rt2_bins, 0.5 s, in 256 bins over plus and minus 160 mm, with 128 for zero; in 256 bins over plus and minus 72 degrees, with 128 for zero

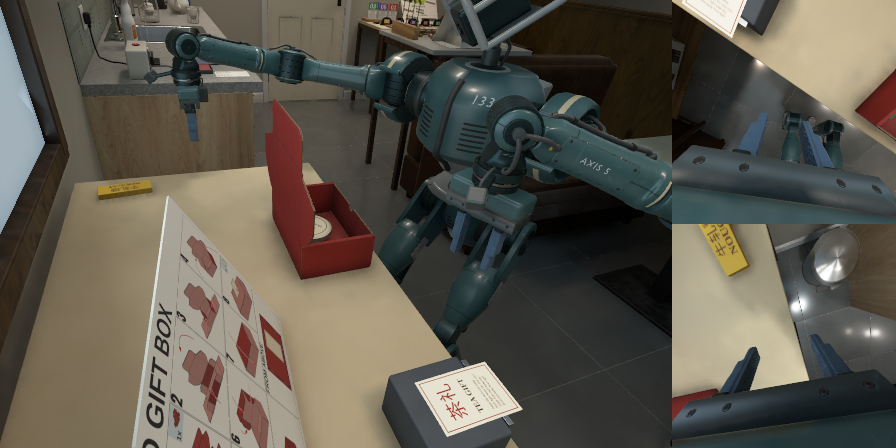R 525 -498 927, 0 2 -100, -40 -92 -2, 71. L 419 270 963, 0 0 -100, 0 -100 0, 45. Base. Camera 939 499 1334, -58 -60 -54, -75 65 8

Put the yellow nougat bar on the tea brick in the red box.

0 150 102 80 128 128 127 90 128 128 128 128 128 128 151 128 128 128
